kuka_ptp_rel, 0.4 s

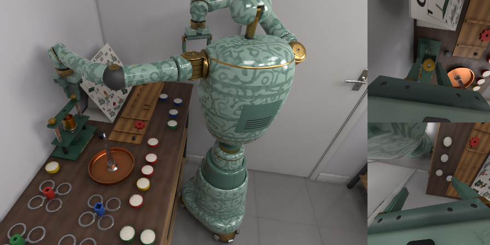R joints 132 -17 -85 87 -87 105 -109, 236 158 374, 0 -1 -100, 0 100 -1, 110. L joints 87 105 -80 66 128 -113 148, 209 756 225, 0 1 -100, -51 -86 -1, 37. Torso joints 378. Base. Camera -792 538 892, 71 -23 -67, -28 -96 4

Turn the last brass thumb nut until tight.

L: PTP_REL {A1 0.45, A2 0.12, A3 -0.25, A4 0.28, A5 0.00, A6 -0.22, A7 -5.73}
L: GRIP(17.1)
